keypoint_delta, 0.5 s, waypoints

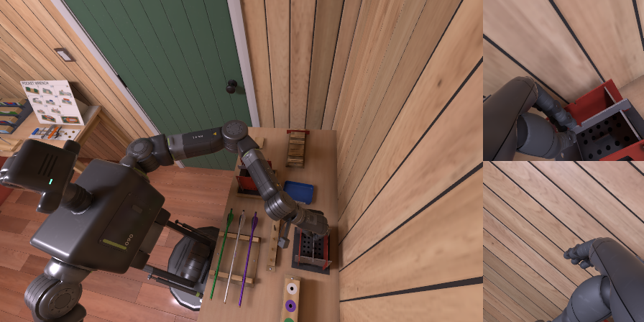R -217 530 -72, 49 -11 87, 85 -19 -50, 96, tips 15 -12 123, 21 106 124, 4 106 125, -13 107 122, -28 104 102. L 114 839 216, 7 100 -6, -98 8 18, 0, tips 15 -35 125, 23 -50 125, 7 -52 126, -10 -43 56, -22 -42 51. Base. Camera 981, -15 82 55, 98 17 0

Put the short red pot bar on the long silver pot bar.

R500500500500500499500500499 L501469519475501504524498500t500510500i500484500m500487500r500500505l500501504 B500500500
